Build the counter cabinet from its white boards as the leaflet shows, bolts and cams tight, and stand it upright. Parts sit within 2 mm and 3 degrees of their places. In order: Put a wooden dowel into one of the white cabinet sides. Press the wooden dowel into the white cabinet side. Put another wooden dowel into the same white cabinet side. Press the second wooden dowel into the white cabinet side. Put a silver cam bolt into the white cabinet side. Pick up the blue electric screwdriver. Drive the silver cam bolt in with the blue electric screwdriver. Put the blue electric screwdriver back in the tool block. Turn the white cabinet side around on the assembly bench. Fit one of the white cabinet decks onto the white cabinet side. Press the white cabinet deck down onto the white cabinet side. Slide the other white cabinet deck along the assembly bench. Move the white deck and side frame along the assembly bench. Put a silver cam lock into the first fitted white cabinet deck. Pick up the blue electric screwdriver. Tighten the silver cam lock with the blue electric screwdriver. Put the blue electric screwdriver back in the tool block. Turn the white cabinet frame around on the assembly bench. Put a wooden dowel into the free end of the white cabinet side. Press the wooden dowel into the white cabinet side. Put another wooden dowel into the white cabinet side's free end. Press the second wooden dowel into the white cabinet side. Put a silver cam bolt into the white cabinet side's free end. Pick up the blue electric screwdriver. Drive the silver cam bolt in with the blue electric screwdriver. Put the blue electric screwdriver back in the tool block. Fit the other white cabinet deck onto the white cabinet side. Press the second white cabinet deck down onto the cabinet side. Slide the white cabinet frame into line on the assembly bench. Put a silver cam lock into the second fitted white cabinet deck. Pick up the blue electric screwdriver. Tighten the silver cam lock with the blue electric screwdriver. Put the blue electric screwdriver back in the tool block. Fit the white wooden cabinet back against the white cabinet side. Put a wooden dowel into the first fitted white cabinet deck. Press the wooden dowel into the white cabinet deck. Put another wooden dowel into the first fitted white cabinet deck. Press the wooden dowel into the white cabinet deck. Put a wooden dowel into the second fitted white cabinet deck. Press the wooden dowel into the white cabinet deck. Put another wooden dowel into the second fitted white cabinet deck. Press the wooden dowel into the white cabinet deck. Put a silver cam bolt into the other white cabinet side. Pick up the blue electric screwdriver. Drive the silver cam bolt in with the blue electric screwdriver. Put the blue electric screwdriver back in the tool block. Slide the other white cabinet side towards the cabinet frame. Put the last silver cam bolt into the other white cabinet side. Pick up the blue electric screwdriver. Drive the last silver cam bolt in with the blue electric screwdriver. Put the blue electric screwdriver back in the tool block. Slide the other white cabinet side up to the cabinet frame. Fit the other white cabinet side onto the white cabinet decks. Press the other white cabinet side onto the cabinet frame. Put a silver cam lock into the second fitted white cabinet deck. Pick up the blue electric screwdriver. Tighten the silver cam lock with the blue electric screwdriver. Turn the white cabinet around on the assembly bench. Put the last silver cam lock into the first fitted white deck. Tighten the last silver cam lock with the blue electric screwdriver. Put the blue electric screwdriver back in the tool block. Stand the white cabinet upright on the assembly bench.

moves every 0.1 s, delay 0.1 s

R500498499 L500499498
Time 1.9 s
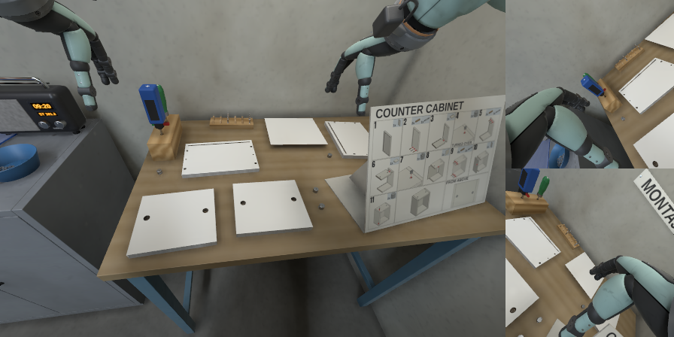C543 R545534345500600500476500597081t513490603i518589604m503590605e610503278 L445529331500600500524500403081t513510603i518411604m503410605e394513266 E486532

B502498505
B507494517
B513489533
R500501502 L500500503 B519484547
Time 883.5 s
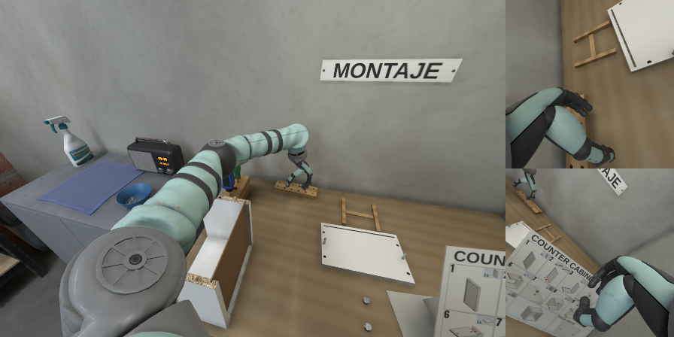C535 R615549264500600500537500593010t514524590i515555591m505537562e601506168 L537618399462592489411460476063t513498604i517423605m503423605e477559354 E547532

B499499497
B497498487
B494496472
B491494458
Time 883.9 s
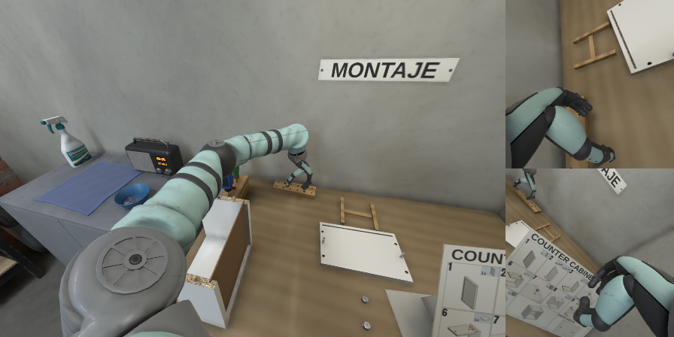C535 R615550264500600500537500593010t514524590i515555591m505537562e600506165 L537619398462592489411460476063t513498604i517423605m503423605e478559353 E547532

B489492447
B487490438
B485489432
B484489429
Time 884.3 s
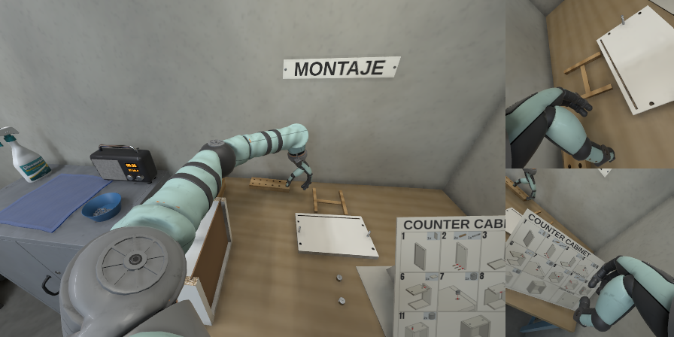C535 R615549263500600500537500593010t514524590i515555591m505537562e599506163 L537618398462592489411460476063t513498604i517423605m503423605e479559354 E547532

B484490429
B485490432
B487491437
B489492447
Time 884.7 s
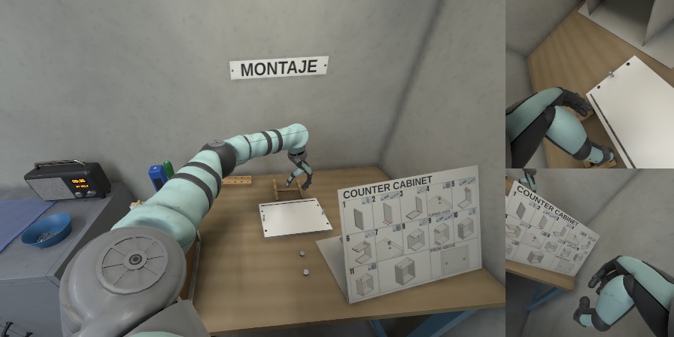C535 R615549264500600500537500593010t514524590i515555591m505537562e600506165 L537618399462592489412460476063t513498604i517423605m503423605e479559354 E547532

B491494458
B494496472
B497498486
hold
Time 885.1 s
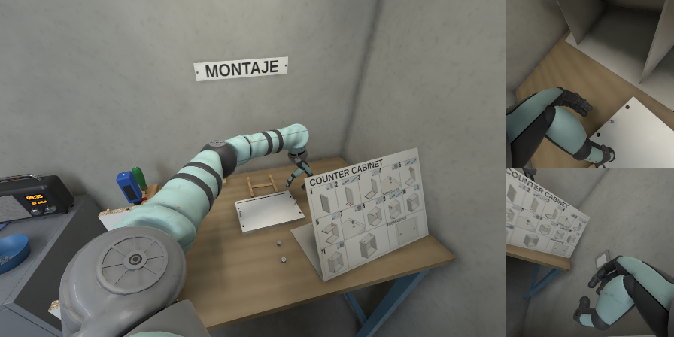C535 R615550264500600500537500593010t514524590i515555591m505537562e601506169 L537618399461592489412460476063t513498604i517423605m503423605e477559355 E547532

hold
hold
hold
hold
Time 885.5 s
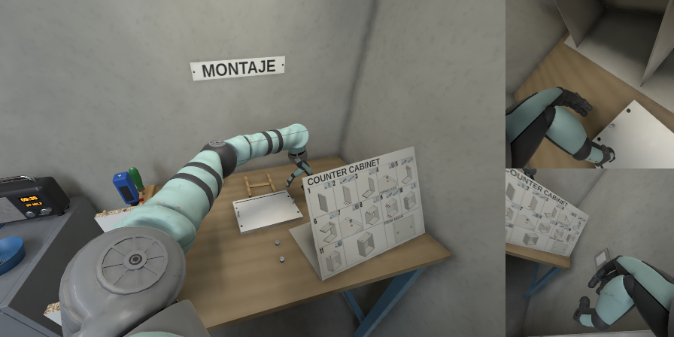C535 R615550264500600500537500593010t514524590i515555591m505537562e601506168 L537618399462592489411460476063t513498604i517423605m503423605e477559354 E547532

hold
E488512
E464535
E440558
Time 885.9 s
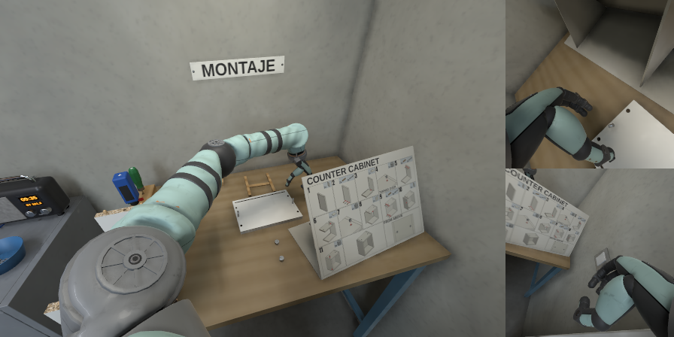C536 R614549267500600500535500594010t514524590i515555591m505537562e603506171 L533618400462592488412460474063t513498604i517423605m503423605e474558354 E546534

E431567
E444554
hold
hold
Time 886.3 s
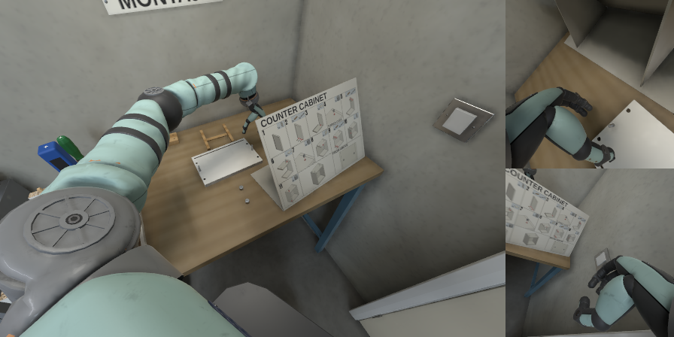C551 R601545298500600500510500600010t514524590i515555591m505537562e616502202 L489614406466592479422460452063t513498604i517423605m503423605e443554346 E531548

hold
hold
hold
hold
L500500498t500498500i500502500m500501500
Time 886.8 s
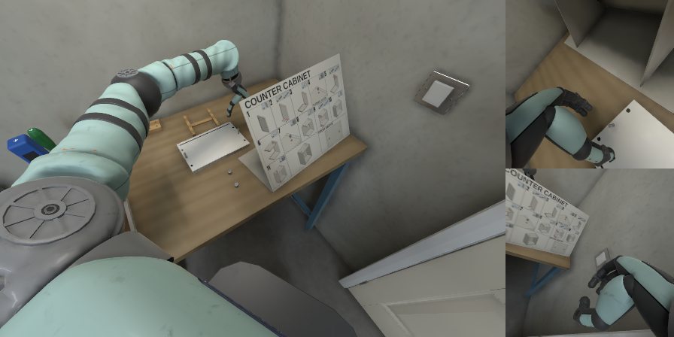C553 R600545302500600500507500600010t514524590i515555591m505537562e617502206 L484613406467592478423460450063t513498604i517423605m503423605e440554345 E529550

L499509498t500492500i500508500m500506500
L499520498501500500500t500487500i500513500m500512500
L499527497t500487500i500513500m500512500
L499528497t500488500i500512500m500512500
